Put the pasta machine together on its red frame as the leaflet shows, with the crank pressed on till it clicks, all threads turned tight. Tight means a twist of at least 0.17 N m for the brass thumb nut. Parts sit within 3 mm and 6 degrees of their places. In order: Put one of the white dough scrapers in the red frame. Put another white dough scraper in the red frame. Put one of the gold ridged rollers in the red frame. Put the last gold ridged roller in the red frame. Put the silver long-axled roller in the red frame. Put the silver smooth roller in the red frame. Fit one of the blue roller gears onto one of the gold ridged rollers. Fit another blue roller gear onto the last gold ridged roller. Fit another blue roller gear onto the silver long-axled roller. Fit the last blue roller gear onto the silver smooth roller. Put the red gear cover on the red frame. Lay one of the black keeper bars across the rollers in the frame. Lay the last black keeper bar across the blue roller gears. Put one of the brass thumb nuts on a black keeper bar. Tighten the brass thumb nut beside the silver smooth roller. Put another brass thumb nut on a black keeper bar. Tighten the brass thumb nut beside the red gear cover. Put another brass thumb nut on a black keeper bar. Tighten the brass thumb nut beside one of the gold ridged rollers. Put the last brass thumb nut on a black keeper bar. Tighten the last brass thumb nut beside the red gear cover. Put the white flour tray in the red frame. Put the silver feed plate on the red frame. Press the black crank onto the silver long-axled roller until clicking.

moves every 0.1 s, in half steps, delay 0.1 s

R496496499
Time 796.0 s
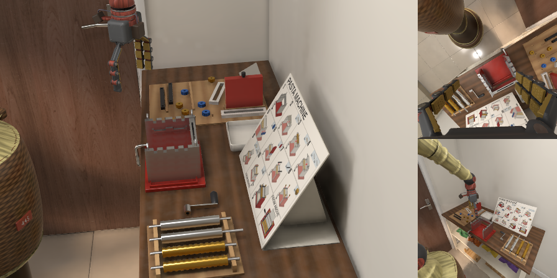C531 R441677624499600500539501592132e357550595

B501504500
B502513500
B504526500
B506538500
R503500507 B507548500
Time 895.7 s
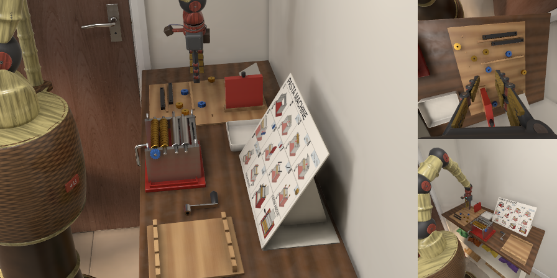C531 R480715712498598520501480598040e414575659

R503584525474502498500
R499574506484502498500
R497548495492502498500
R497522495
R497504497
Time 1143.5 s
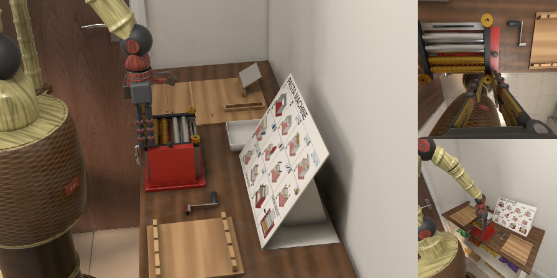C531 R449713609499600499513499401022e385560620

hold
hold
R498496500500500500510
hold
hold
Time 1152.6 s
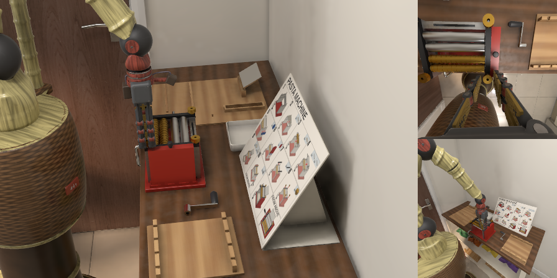C531 R449713609499600498522499402032e385560620

R497496497500384502500
R497498497502382502500
R497498497502384502500
R498496500500384502500
R498496500500384502500
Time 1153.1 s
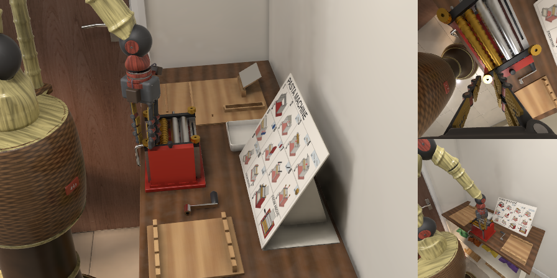C531 R449713609499600498595500468032e385560620

R498496498502384502500
R497496497502384502500
R498496498502384502500
R498498500500382502500
R498498498500382502500
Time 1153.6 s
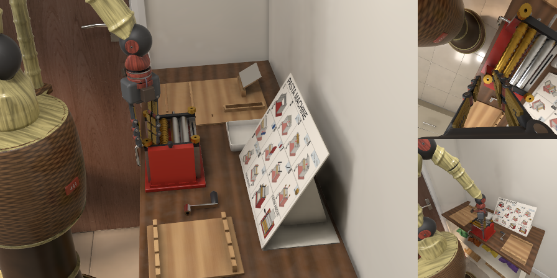C531 R449712609499600498576502565032e385560620

R498498498502384502500
R498496498502384502500
R498496500500384502500
R498498500500384500500
R498498500502384502500
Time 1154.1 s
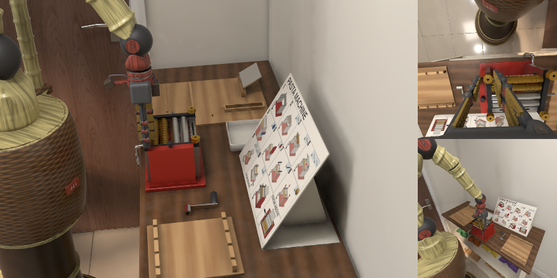C531 R449712609499600498481502598032e386559620

R498498500502384502500
R498496500500384502500
R498496500500384500500
R498496500500382502500
R498498500500382502500
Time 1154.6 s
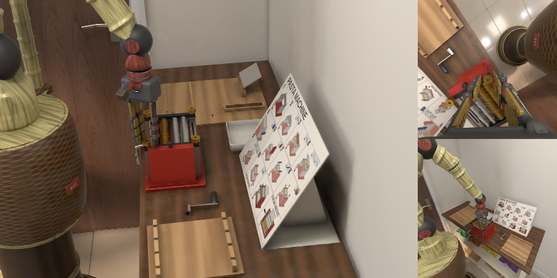C531 R449712609499600498406500534032e386559620

R498498500502384502500
R496496499502384502500
R496496499500384502500
R496498501500384500500
R496498501502384502500
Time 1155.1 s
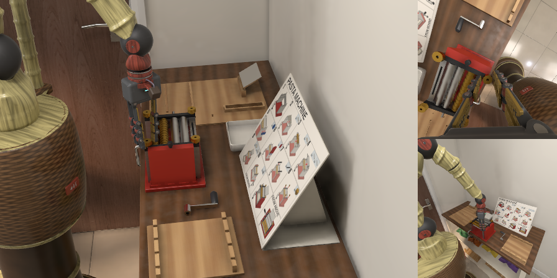C531 R449712609499600498424498435032e386559620

R496496499502408502500
R498496498500452500500
hold
hold
R498498500500502500483
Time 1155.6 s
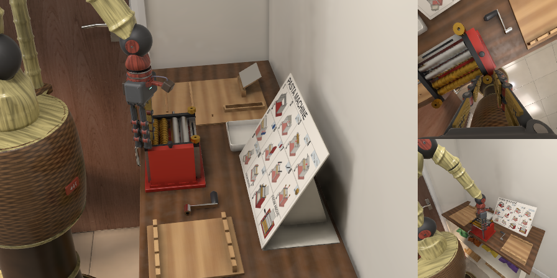C531 R449713609499600498466498406032e386559620

R498498500
R498496500500500500500
R496496499
hold
hold
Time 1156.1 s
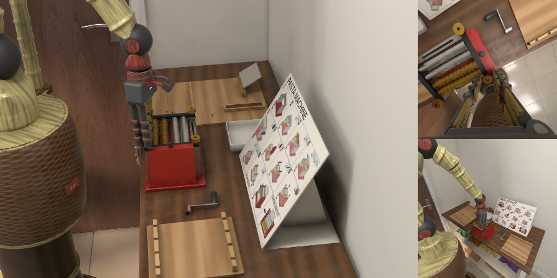C531 R449712609499600498466498406027e386559620

hold
hold
hold
R498496500500500500490
R498496500500508500500
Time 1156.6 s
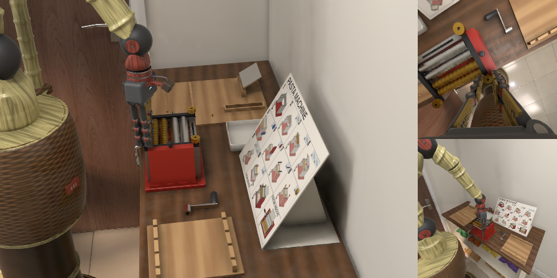C531 R449713609499600498466498406022e386559620

R498496498500546498500
R498498498500588498500
R498498498500612498500
R498498498498616498500
R498496498498616498500
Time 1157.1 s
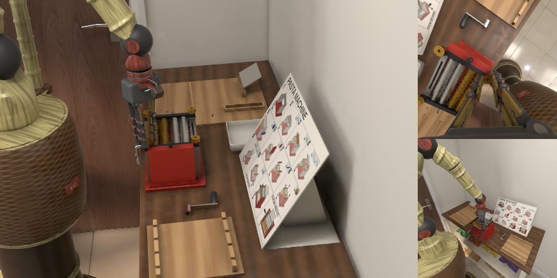C531 R449713609499600499417498444022e387559620

R498496498498616498500
R498496498501618496500
R498496498499618496500
R497496497499616496500
R498498498498616498500
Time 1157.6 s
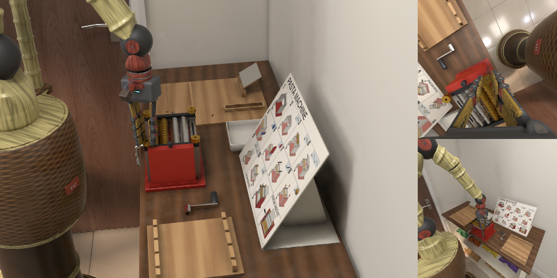C531 R449713609499600498410500543022e387559620

R497498497500616498500
R497498497498616498500
R497498497499618496500
R497498497499618496500
R497498497498616498500
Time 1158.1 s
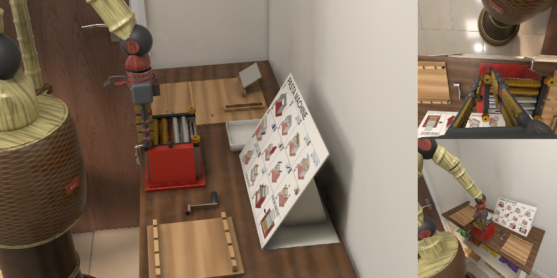C531 R449713609499600499492501600022e386559620

R498498498498616498500
R496498499498616498500
R496496499498616498500
R498496500498616498500
R498496500498618498500
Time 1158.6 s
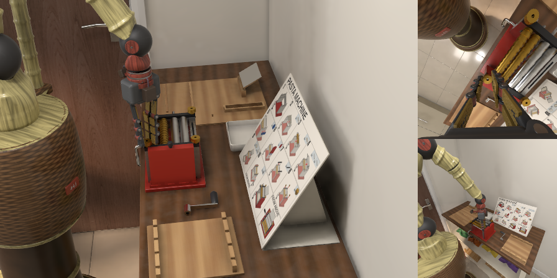C531 R449713609499600498582502558022e386560620

R496496499499618496500
R496496499499616496500
R498496500501616496500
R498498500500616498500
R498498500498618498500
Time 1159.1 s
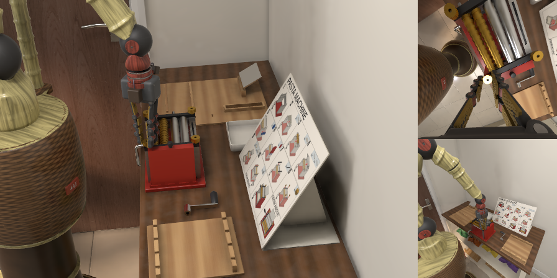C531 R449713609499600499591501458022e386560620

R498498500498618498500
R498498500499616496500
R498496498499608496500
R498496500498570498500
R498496500498528500500
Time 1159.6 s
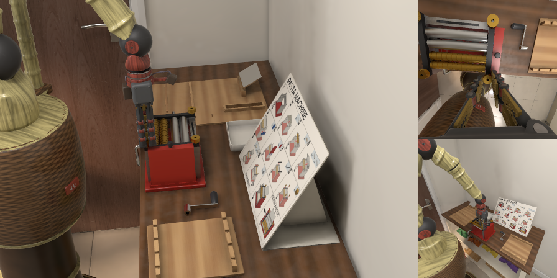C531 R449713609499600499515499401022e386560620

hold
hold
R496496499500500500510
hold
hold
hold
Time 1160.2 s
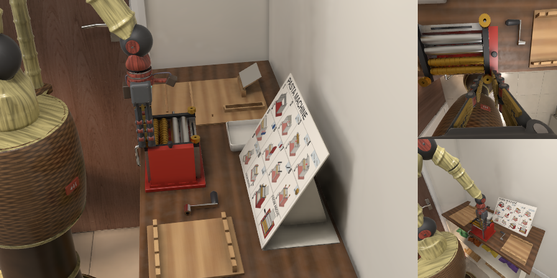C531 R449713610499600498510498400023e386560620

hold
R498498498
R498498498500492500500
R498498500500454500500
R496498499500412500500
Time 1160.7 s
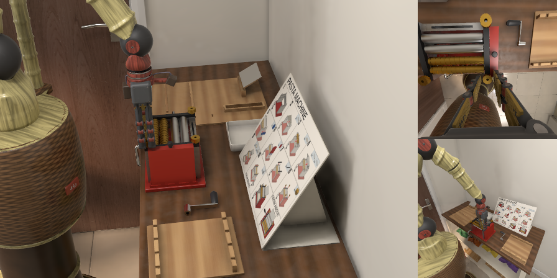C531 R449713609499600498515498401032e386560620

R496496499500388502500
R497496497502384502500
R498496498502384502500
R497498497502384502500
R496498499500382502500
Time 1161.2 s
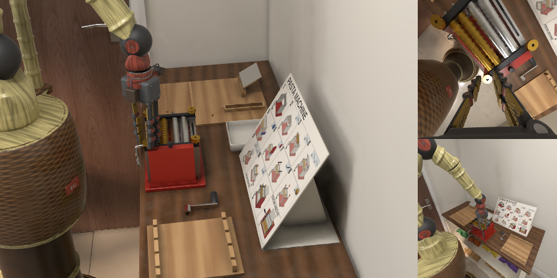C531 R449713609499600498591500458032e386560620

R496498499500382502500
R497496497502384502500
R498496498502384502500
R498498498502384502500
R498498500500382502500
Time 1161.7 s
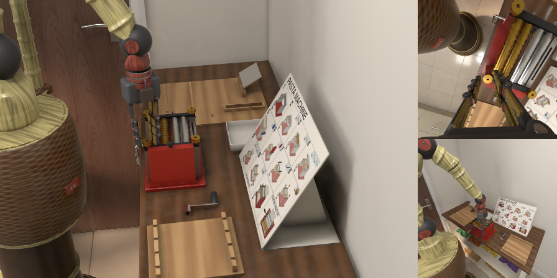C531 R449713609499600498582502558032e386559620

R498498500500382502500
R498496500500384502500
R498496498502384502500
R498496498502384502500
R498498498502384502500
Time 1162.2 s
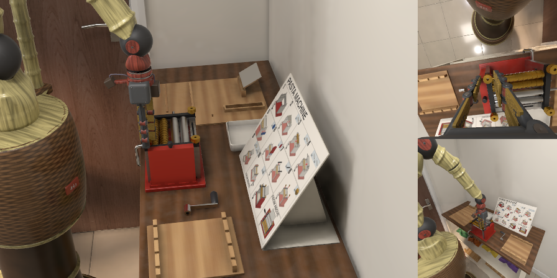C531 R449713609499600498502502600032e386559620

R498498500500382500500
R498498500500382500500
R498496502500384502500
R498496502500384502500
R498498500500384502500
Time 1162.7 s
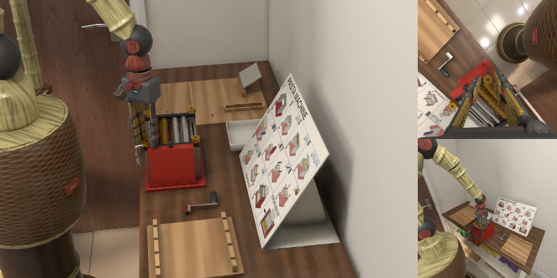C531 R449713609499600498414500551032e387559620

R496498499502384502500
R496496499502384502500
R496496499500382502500
R498498500500382502500
R498498500502384502500
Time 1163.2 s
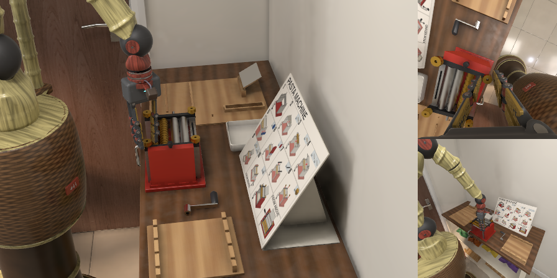C531 R449713609499600498418498443032e387559620

R498496500502392502500
R496496499500430500500
R496496499500472500500
hold
hold
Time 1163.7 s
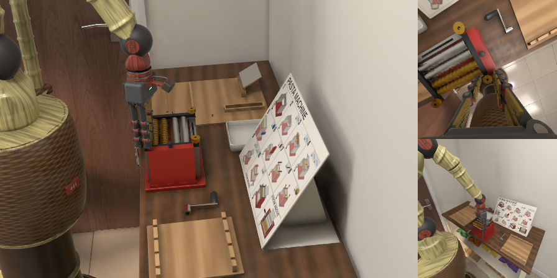C531 R449713609499600498467498405032e387559620

R498498500500500498483
hold
Re491516502
hold
hold
hold
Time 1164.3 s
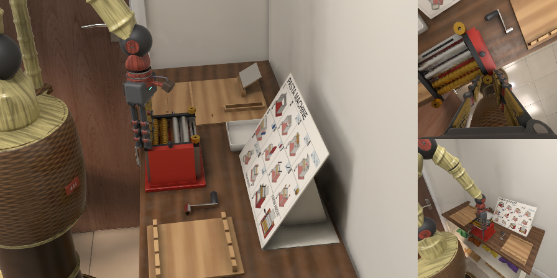C531 R449713609499600498467498405027e386559620

hold
hold
R498498500500508500500
R498498498500546500490
R498498498500588498500
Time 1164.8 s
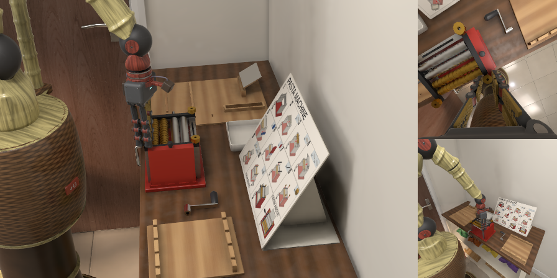C531 R449713609499600498466498406022e386559620

R498498498498612498500
R498498498498618498500
R498498498500616498500
R498498498501616496500
R498498498499616496500
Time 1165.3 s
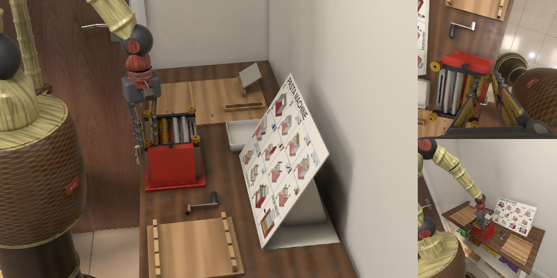C531 R449713609498600498404498471022e386560620

R498498498498618498500
R498496498498618498500
R497496497499616496500
R497496497499616496500
R497496497499618496500
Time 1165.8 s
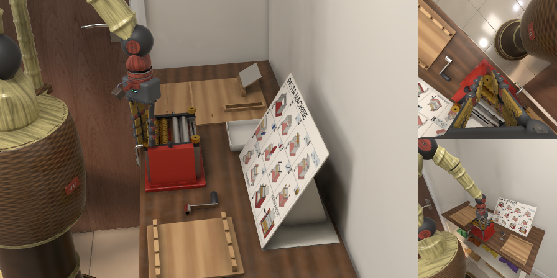C531 R449713609499600498426500568022e386560620

R497496497498618498500
R497496497498616498500
R497498497498616498500
R497498497498616498500
R496498499498616498500
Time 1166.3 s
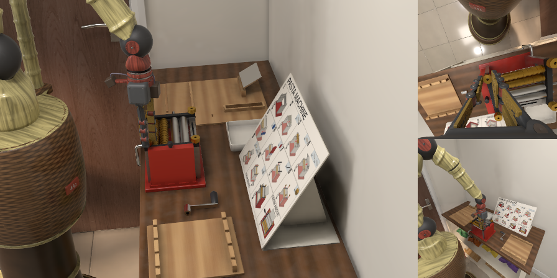C531 R449713609499600498511502599022e386560620

R496496499498618498500
R496498499499618496500
R496498499499616496500
R496496499499616496500
R496496499500616498500
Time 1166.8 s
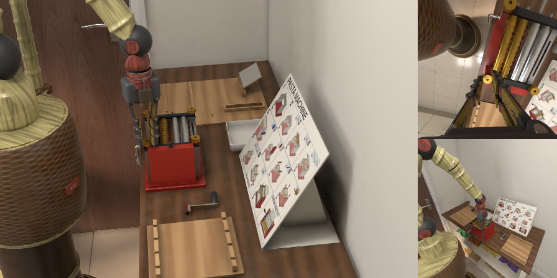C531 R449713609499600498595502530022e385560620

R498496500500618498500
R498496500499618496500
R498496500499616496500
R498496500499616496500
R498498500498618498500
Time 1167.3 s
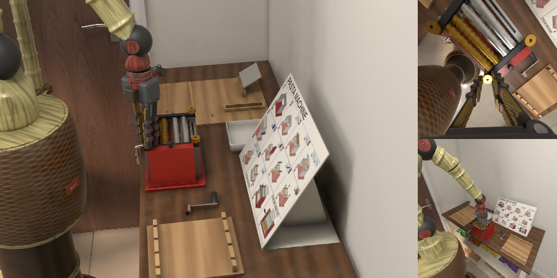C531 R449713609499600498574500433022e385560620

R498498500498610498500
R498498500498570498500
hold
R498496500500504500500
hold
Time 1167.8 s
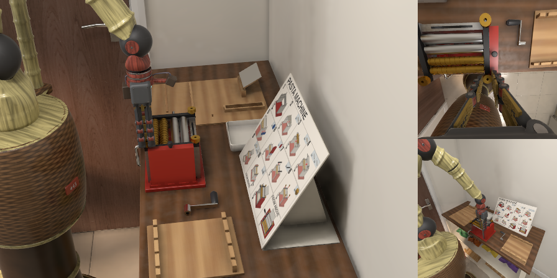C531 R449713609499600498510498401022e385560620

hold
R498496500500500498510
hold
Re496512501
R498496500500500500500
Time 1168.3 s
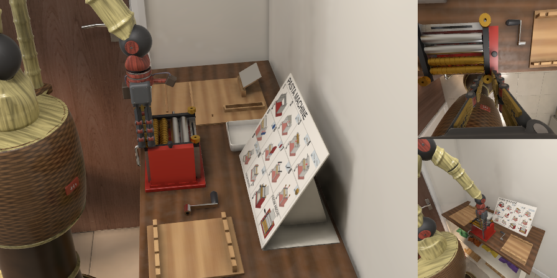C531 R449713609499600498510499401022e385560620

hold
hold
R497498497500492500500
R497498497500456500500
R496498499500416502500
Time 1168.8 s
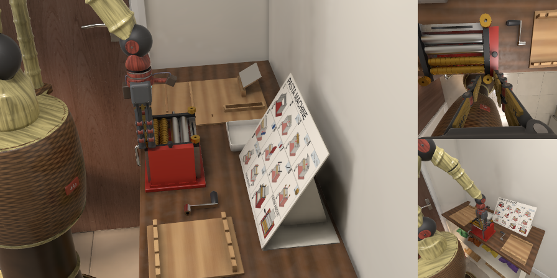C531 R449713609499600498512498401032e384561620

R496496499500394502500
R496496499502388502500
R497498497502388502500
R498498498500388502500
R498496498500390502500
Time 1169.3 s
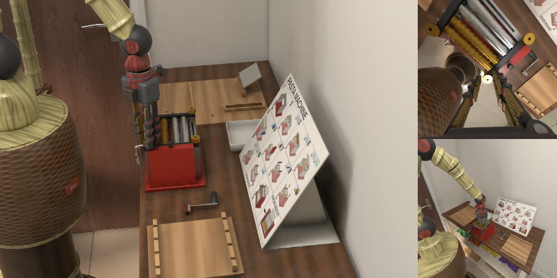C531 R448713609499600498584500446032e385561620

R496496499502390502500
R497498497502388502500
R498498498502388502500
R498496498500388502500
R498496500500388502500
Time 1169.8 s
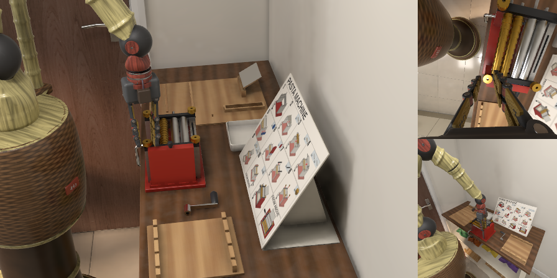C531 R449713609499600498591502541032e385560620

R496498499502388502500
R496498499502390502500
R498498498502390502500
R498496498500388500500
R498496500500388500500
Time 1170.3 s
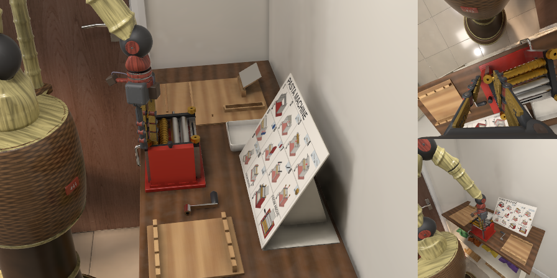C531 R449713609499600498515502599032e386560620

R498496500500390502500
R498498500500390502500
R500498500500388502500
R498498500502388502500
R498496500502388502500
